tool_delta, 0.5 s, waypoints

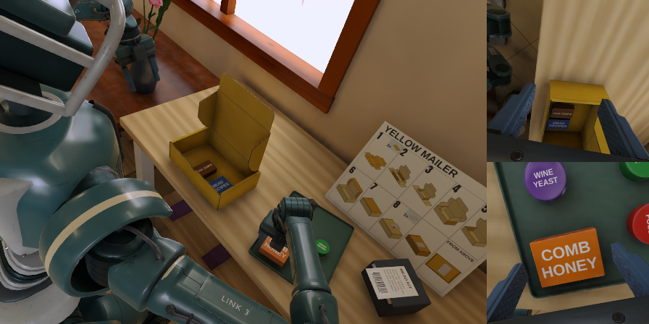R 231 728 410, 11 98 16, 84 0 -55, 93. L -195 559 815, 29 95 -9, 73 -17 66, 70. Base. Camera 773, 13 71 69, 98 -18 0

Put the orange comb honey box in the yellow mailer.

R499500519500500500500 L500499500 B500500500
